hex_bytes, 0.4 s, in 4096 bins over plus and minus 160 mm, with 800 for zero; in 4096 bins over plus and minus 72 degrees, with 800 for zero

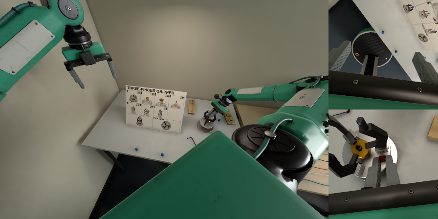R 333 632 518, -59 77 -25, -29 8 95, 10. L -257 236 379, 0 100 0, 82 0 57, 110. Base. Camera 706, 0 73 68, 100 0 0

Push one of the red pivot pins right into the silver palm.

7FA8007FF800800800FF27FD8077FF800800800000800800800
